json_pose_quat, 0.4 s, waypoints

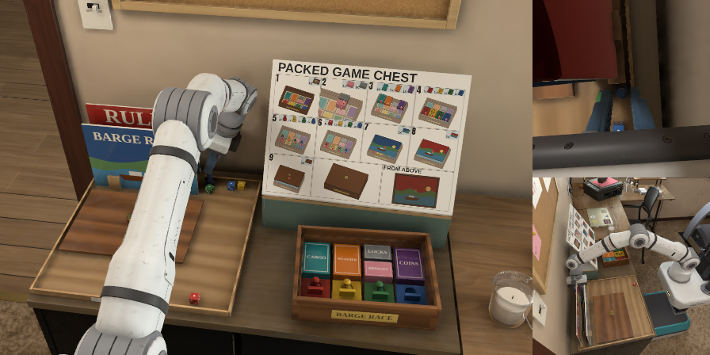R 749 35 70, 1 36 -93, 100 1 1, 22. Base. Camera -395 -282 1007, 76 12 -64, 15 -99 0
{"arm": {"position": [0.749, 0.035, 0.070], "rotation": [0.125, -0.693, -0.698, -0.131], "gripper": 0.022}, "base": [0.000, 0.000, 0.000]}

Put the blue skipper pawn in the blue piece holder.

{"arm": {"position": [0.749, 0.034, 0.040], "rotation": [0.129, -0.696, -0.694, -0.131]}}
